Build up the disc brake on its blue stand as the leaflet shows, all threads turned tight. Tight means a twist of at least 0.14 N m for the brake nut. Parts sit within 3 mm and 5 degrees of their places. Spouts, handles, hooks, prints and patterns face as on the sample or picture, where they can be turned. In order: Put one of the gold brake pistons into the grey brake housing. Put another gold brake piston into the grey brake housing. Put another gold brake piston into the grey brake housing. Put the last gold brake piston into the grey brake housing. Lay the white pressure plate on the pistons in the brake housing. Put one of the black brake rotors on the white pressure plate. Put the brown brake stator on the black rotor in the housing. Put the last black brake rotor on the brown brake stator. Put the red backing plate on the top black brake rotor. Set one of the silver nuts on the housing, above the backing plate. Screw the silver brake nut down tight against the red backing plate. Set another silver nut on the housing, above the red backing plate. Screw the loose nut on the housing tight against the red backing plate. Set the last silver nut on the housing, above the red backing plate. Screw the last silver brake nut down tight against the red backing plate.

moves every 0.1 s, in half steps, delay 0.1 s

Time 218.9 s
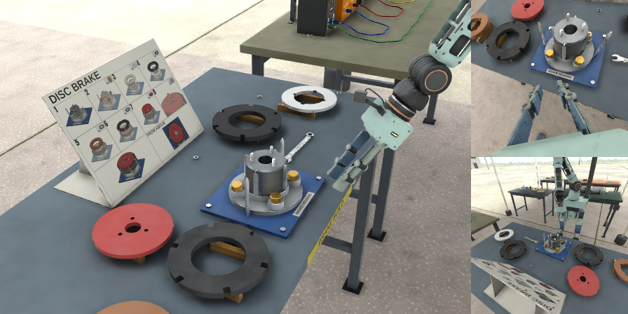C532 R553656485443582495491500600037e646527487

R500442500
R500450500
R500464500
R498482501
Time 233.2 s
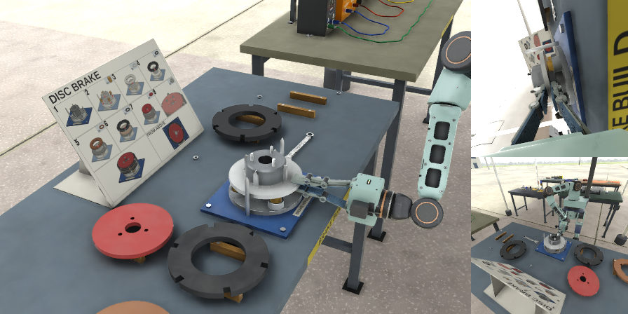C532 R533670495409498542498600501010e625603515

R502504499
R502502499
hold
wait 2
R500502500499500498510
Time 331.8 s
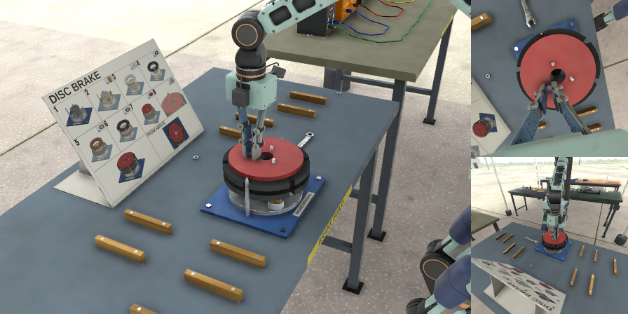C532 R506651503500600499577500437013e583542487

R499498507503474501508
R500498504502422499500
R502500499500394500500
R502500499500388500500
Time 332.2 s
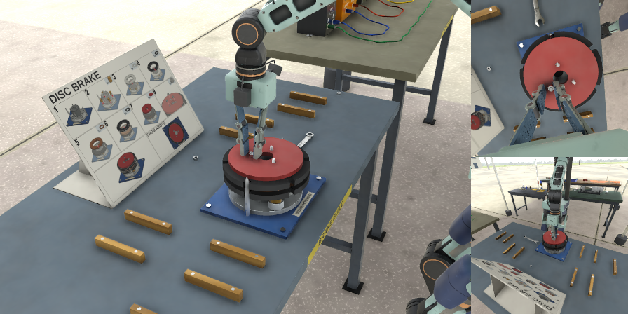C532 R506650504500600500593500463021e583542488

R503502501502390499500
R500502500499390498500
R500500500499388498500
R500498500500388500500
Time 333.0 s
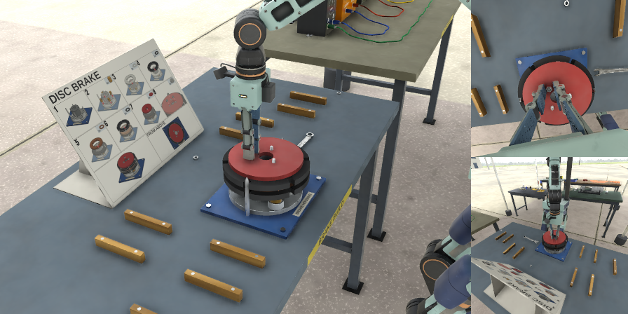C532 R506650504500600500527500596021e584540501

R501500502500388500500
R500500500500388500500
R499500498500390500500
R500500500500390500500
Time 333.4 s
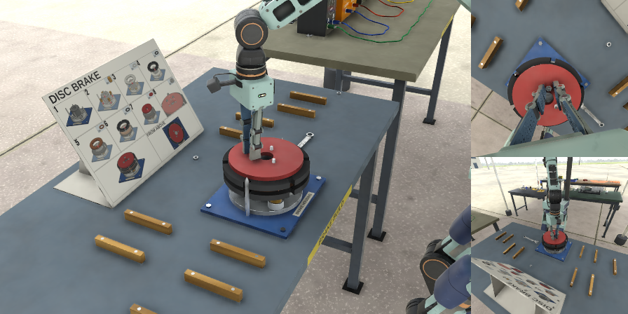C532 R506650504500600500446500584021e584540508

R500500500500390500500
R500500500500388500500
R500500500502390499500
R500500500502392499500
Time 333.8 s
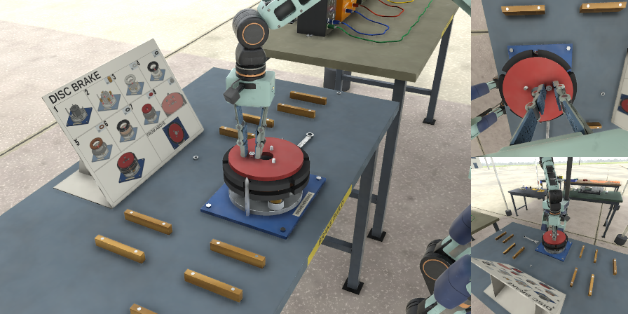C532 R506650504500600500401500516021e584541515

R500500500500422500500
R500500500500466500500
hold
hold
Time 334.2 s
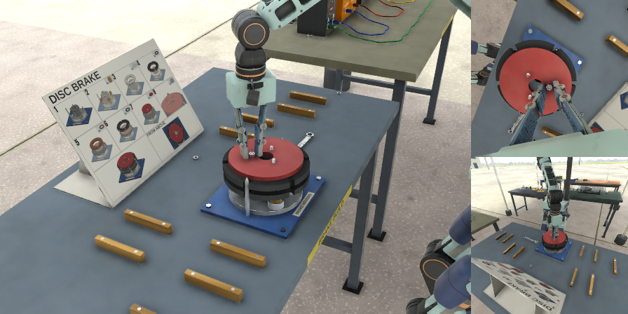C532 R506650504500600501404500471021e584542519

R500500500500500500489
hold
hold
hold
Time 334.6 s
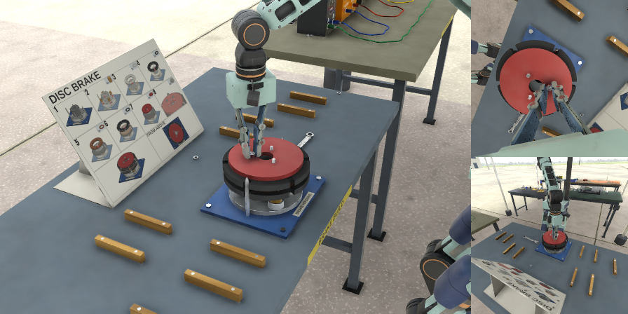C532 R506650504500600501404500471013e584542519

R500500500498502501500
R500500500498534501500
R500500500500578500500
R500500500502604499500
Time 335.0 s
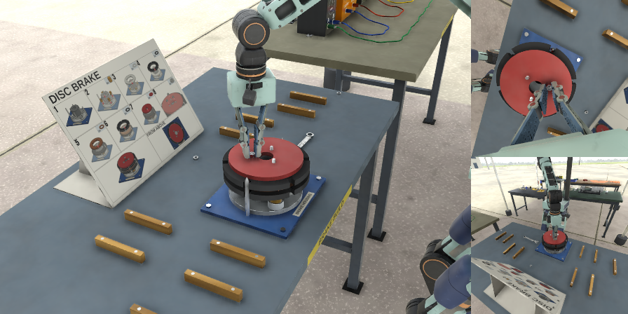C532 R506650504500600500401500489013e584542518

R498500501500610500500
R498500501500612500500
R498500501500612500500
R498500501500612500500
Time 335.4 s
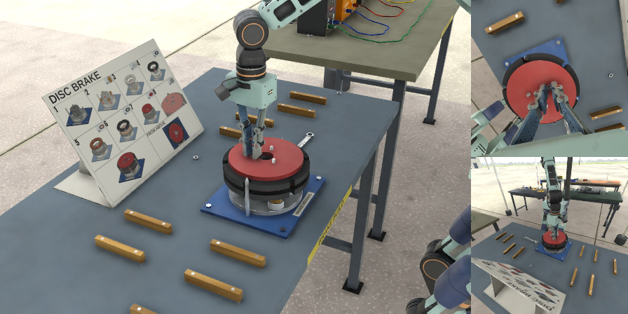C532 R506651504501600500425501566013e584541512

R496500502500612500500
R496500502500612500500
R496500502503612501500
R497500503503610501500
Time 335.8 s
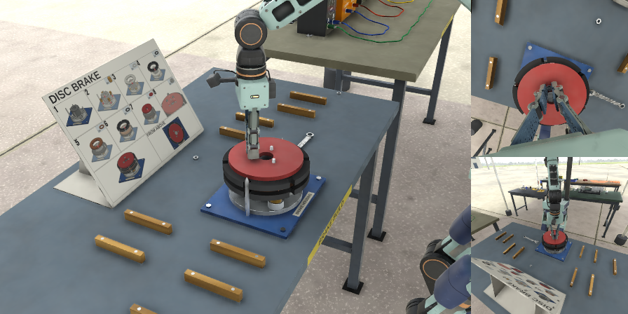C532 R507651504501600499498501600013e584540506

R495500504501612502500
R495498504501612502500
R495498504501610502500
R496498506501610502500
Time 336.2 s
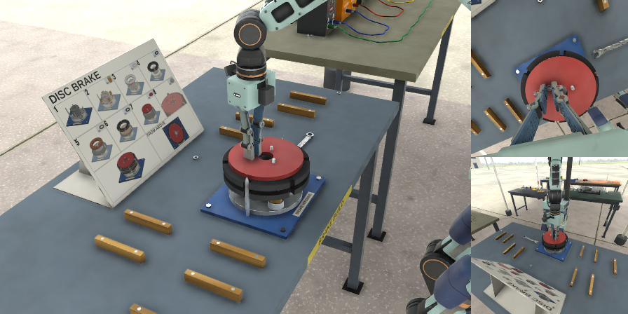C532 R507651504500600499573500568013e584540499

R496498506501612502500
R496498506503612501500
R496498506502612499500
R499498507503612501500
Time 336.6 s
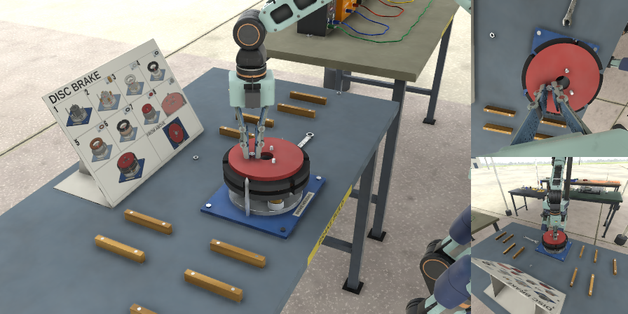C532 R506651503500600499600500491013e583541492

R499498507503610501500
R499498507503578501500
R499498507503534501510
R499498507503474501508
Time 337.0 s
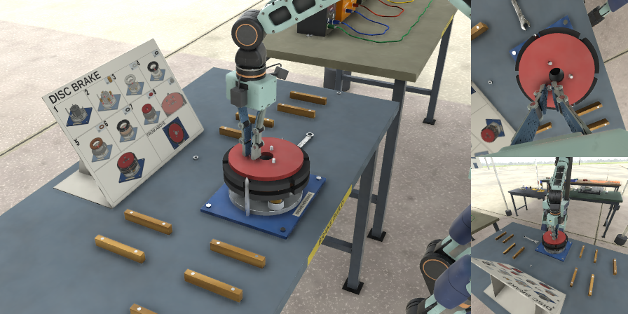C532 R506651504500600500573500431013e583542486

R500498506500422500500
R501500502500394500500
R500500500500388500500
R502502499502388499500
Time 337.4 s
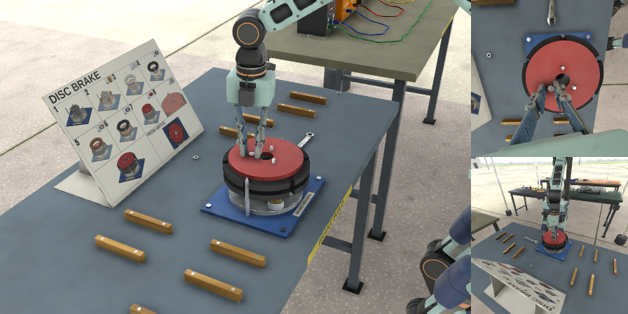C532 R506650504499600500599501483021e583541490

R500502500502388499500e501496523
R500500500500388500500
R499498498499388498500
R500500500499390498500
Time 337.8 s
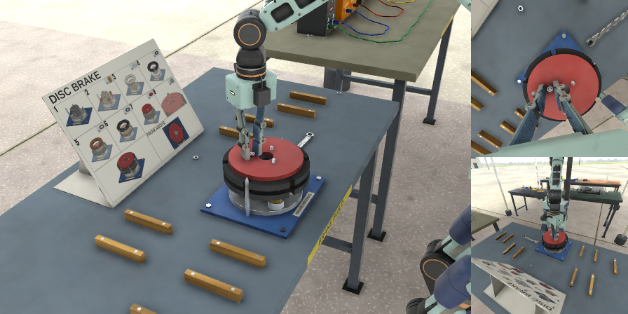C532 R506650504500600500571500570021e584540498

R500502500500390500500
R500500500500390500500
R502498499500388500500
R500500500500388500500
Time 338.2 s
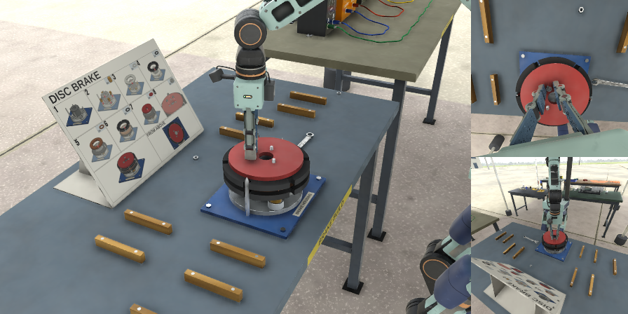C532 R506650504500600500496500600021e584540505

R500500500500388500500
R500500500499390498500
R500500500500390500500
R500500500500388500500
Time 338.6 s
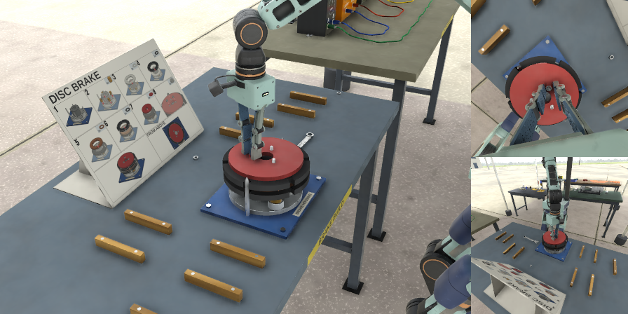C532 R506650504500600500430500572021e584540510

R502500499500388500500
R500502500500390500500
R500502500500392500500
R500500500500422500500
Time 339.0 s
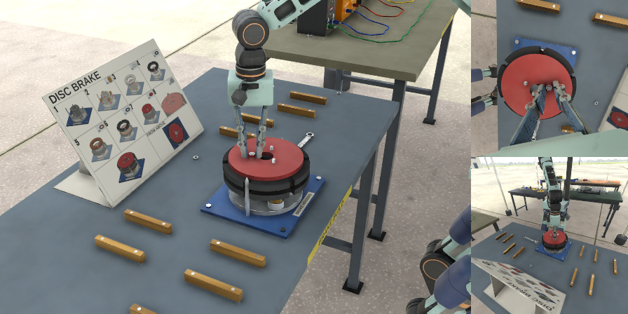C532 R506651504500600500400500496021e584542517

R500498500500466500500
hold
hold
R500500500500502500489
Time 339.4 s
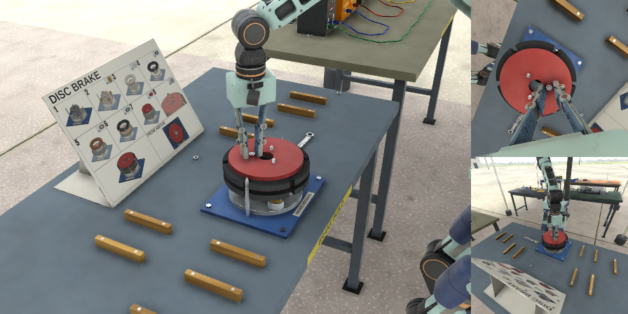C532 R506650504500600500404500471021e584543519

hold
hold
hold
hold
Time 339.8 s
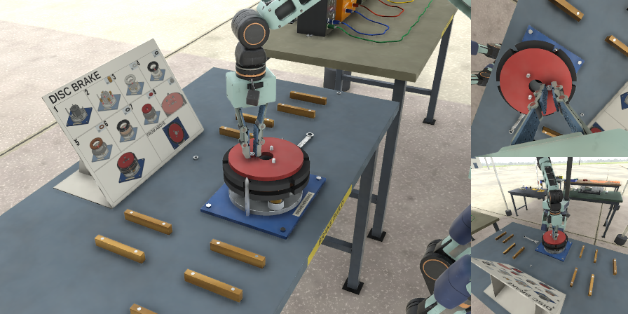C532 R506650504500600500404500472013e584542519

R500500500500532500500
R500500500500578500500
R500500500500604500500
R498500501500610500500
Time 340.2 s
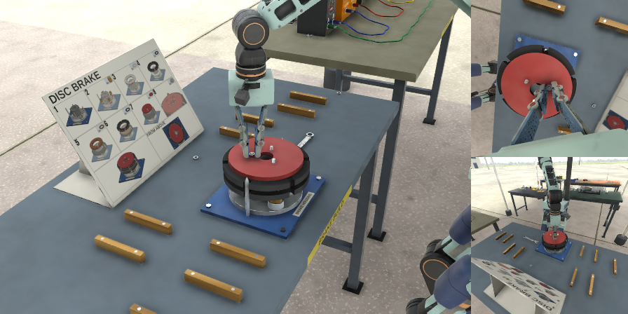C532 R506650504500600500402500519013e584541516

R498500501500612500500
R498500501500612500500
R496500502500612500500
R496500502502612499500
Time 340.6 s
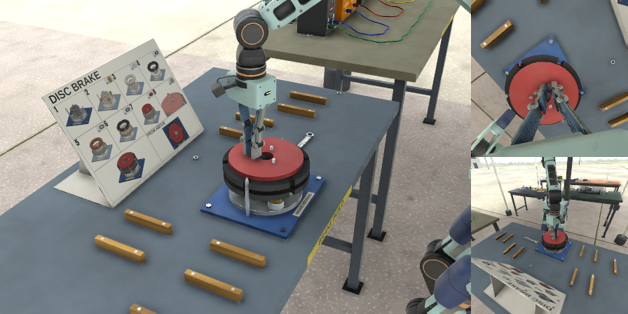C532 R507650504501600499440501580013e584540511

R496500502503612501500
R496500502503612501500
R495500504501612502500
R495500504501612502500
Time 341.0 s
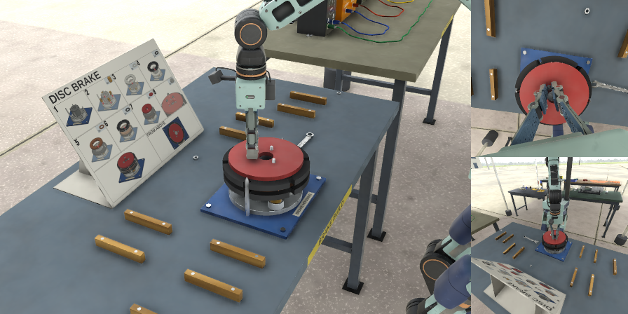C532 R507650504501600499519501598013e584540504

R495500504501612502500
R495500504503612501500
R496500506503612501500
R496500506501612502500
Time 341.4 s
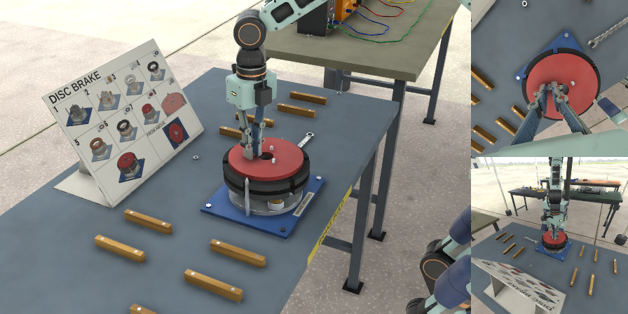C532 R506651504500600499586500551013e584540498

R496500506501612502500
R497500508503610501500
R499500507503610501500e498510460
R499500507502612499500
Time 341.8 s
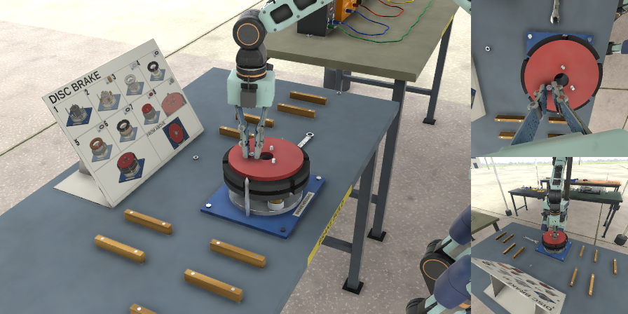C532 R506651503500600499592500461013e583541489

R499498507502578499500
R499498507503532501510
R499500507503474501508
R500500504502422499500
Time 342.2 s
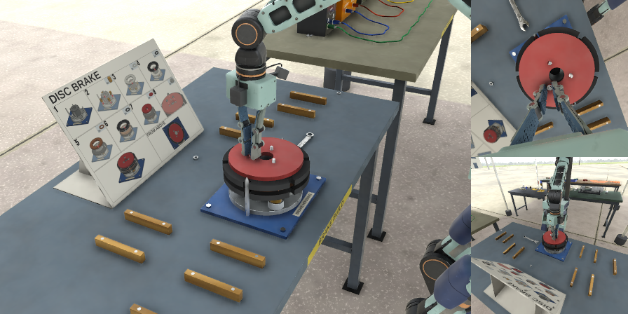C532 R506650504499600500575500434019e583543486

R500502500500394500500
R502500499500388500500
R503500501500390500500
R500500500500390500500
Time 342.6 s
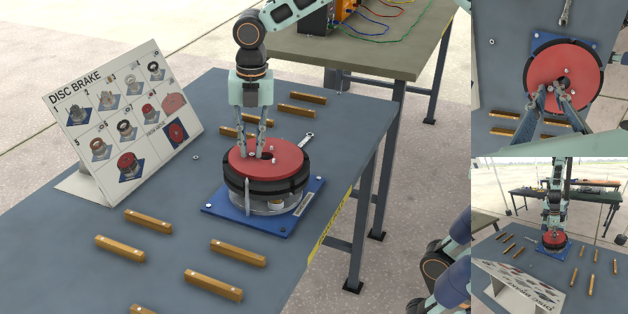C532 R506651504499600500600501505021e583541491

R500500500500390500500
R500500500500388500500
R500500500500388500500
R499500498500388500500
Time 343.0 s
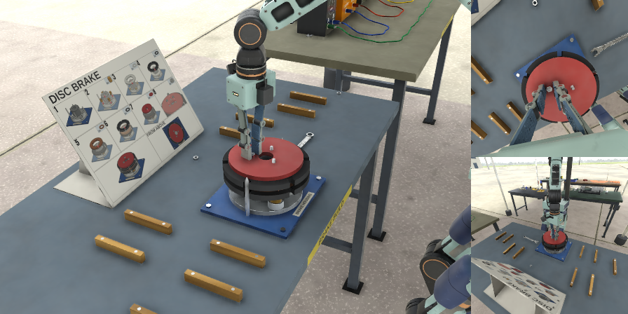C532 R506651504500600499564501577021e584540498

R499500498502390499500
R502500499502390499500
R502500499499388498500
R500500500499388498500
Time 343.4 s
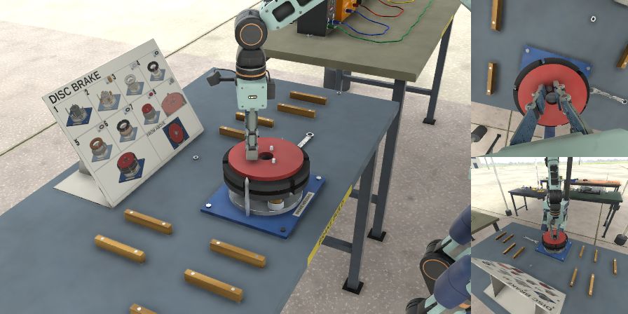C532 R506650504500600500486500599021e584540505

R498500501500388500500
R500500500500388500500
R502500499500388500500
R500500500500390500500
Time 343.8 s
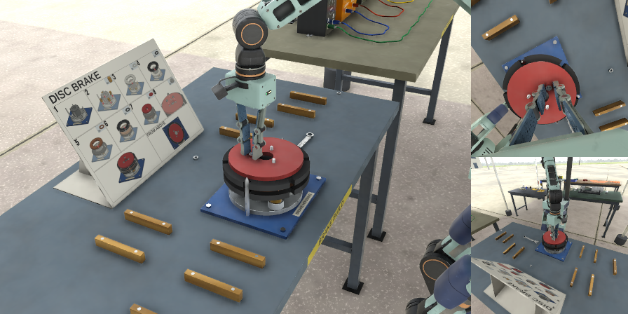C532 R506650504500600500417500555021e584541512

R500500500500390500500
R500500500500390500500
R500500500500422500500
R500500500500466500500
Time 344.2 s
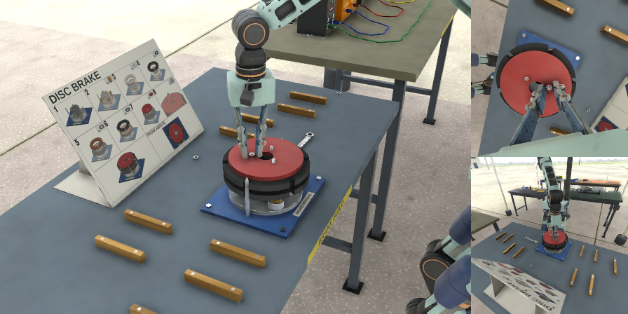C532 R506650504500600500402500478021e584542518

hold
hold
R500502500500502500479
hold
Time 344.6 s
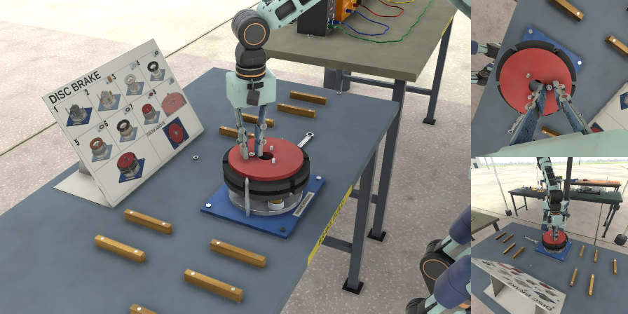C532 R506650504500600500404500471021e584543519

hold
hold
hold
hold
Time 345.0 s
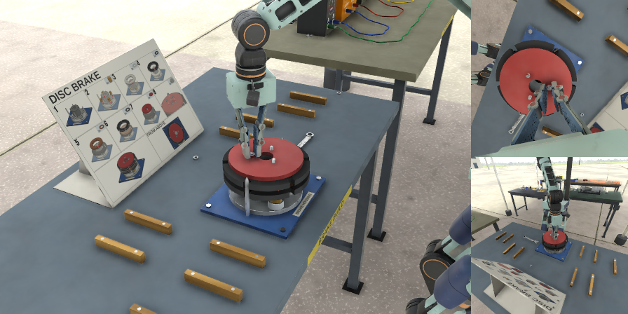C532 R506651504500600501404500472012e584543519

R500500500500512500500
R500500500500552500500
R500500500500588500500
R500500500500602500500
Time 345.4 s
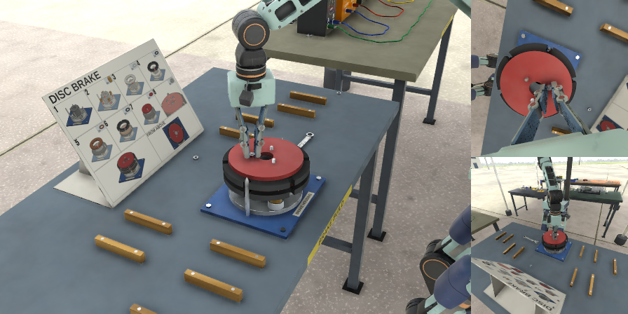C532 R506651504500600500400500497012e584542518

R498500501500606500500
R498500501500606500500
R498500501500606500500
R496500502500606500500
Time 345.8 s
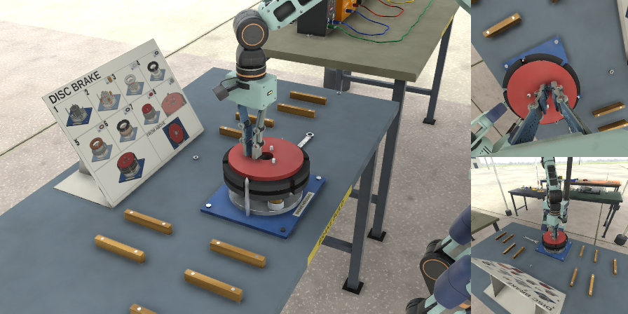C532 R506651504501600500428500569012e584541512

R496500502500606500500
R496500502501604502500
R496500502501606502500
R495500504501606502500
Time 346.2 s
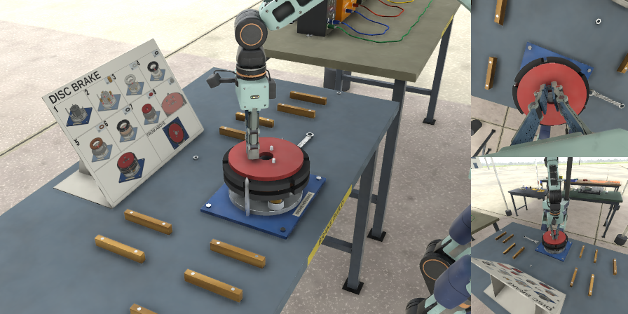C532 R507651504501600499499501600012e584540506

R495500504501606502500
R495498504501606502500
R495498504503604501500
R496498506503606501500
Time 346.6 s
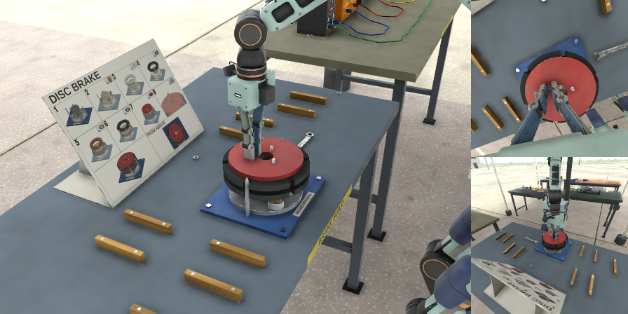C532 R507651504500600499570501571012e584540500

R496498506501606502500
R496498506501606502500e498506464
R497498508502598499500
R497498508502576499500
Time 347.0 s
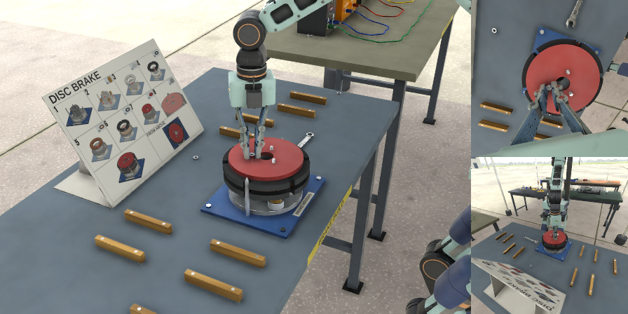C532 R506651503500600499600500500012e584541493

R499498507503558501500
R499498507503548501500
R499498507503540501500
R499498507503536501500
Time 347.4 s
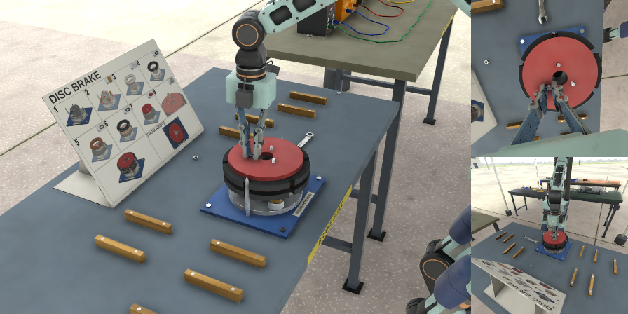C532 R506651503500600499589500455012e583542488

R499498507503532501500
hold
R499498507500506500500
hold
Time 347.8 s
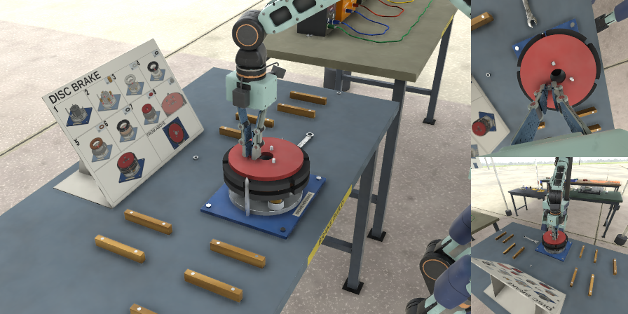C532 R506651503500600500583500444012e583542487

hold
R500500500500500500500
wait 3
R501500502500500500514
hold
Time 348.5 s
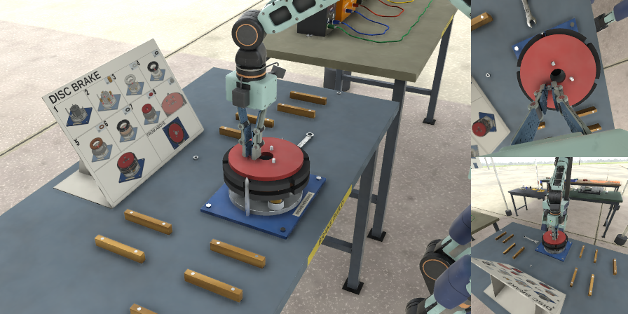C532 R506651503500600499582500443012e583542487

hold
hold
R500500500500492500500
R499500503503454501500
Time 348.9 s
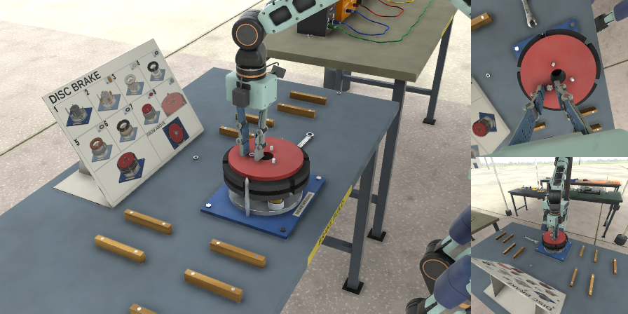C532 R506651504500600499582500443026e583542487

R498498505503414501500
R499498503500394500500
R500496500500396500500
R500482500500436500500
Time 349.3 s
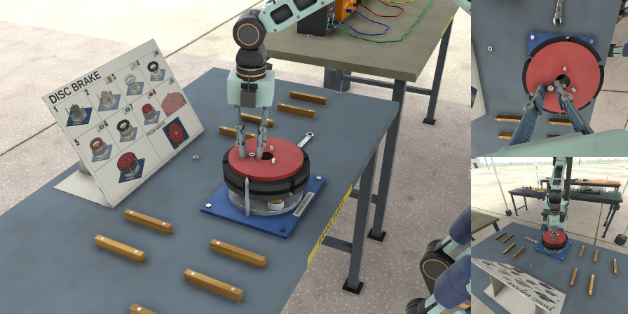C532 R506651504499600500600501494026e583541491

R503464503500476500500
R513450521503496501500
R524448542505498502500
R539460566508496503500
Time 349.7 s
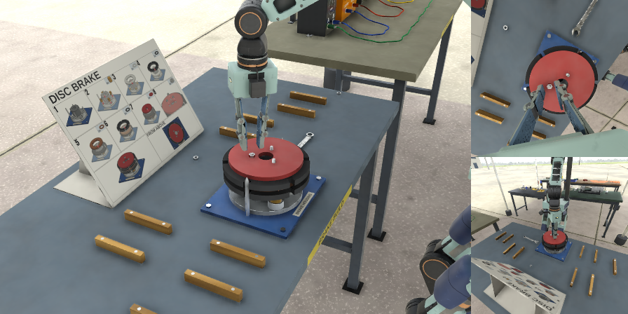C532 R508642507498600501597501523026e589535495

R549480586510494502500
R555494594510494502500
R555500594510494504500
R555500594512492503500
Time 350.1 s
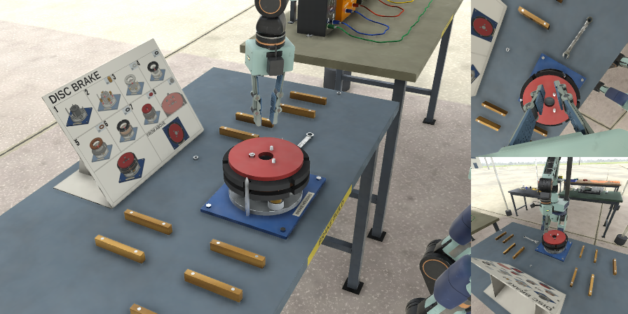C532 R517638523496600507596502527026e595529498

R555500594512492503500
R553500595512494503500
R553498595510494504500
R555498594510494504500
